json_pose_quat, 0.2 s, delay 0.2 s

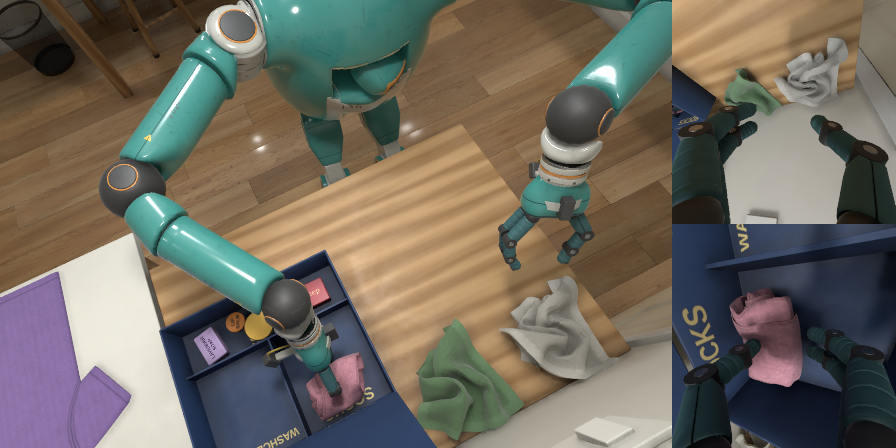R 654 -287 48, 39 4 -92, -91 -8 -40, 51, tips 0 -35 146, 12 33 147, -12 33 147. L 619 99 202, 48 -17 -86, 34 94 0, 60, tips 0 39 146, 12 -38 147, -12 -38 147. Base. Camera 719 -216 852, -39 5 -92, 34 94 -9
{"right": {"position": [0.654, -0.287, 0.048], "rotation": [0.151, -0.723, 0.661, -0.134], "gripper": 0.051, "thumb": [0.000, -0.035, 0.146], "index": [0.012, 0.033, 0.147], "middle": [-0.012, 0.033, 0.147]}, "left": {"position": [0.619, 0.099, 0.202], "rotation": [0.259, 0.166, 0.951, -0.043], "gripper": 0.060, "thumb": [0.000, 0.039, 0.146], "index": [0.012, -0.038, 0.147], "middle": [-0.012, -0.038, 0.147]}, "base": [0.000, 0.000, 0.000]}

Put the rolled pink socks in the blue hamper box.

{"right": {"position": [0.647, -0.287, 0.048], "rotation": [0.115, -0.730, 0.666, -0.102], "gripper": 0.050, "thumb": [0.000, -0.034, 0.146], "index": [0.012, 0.034, 0.147]}}
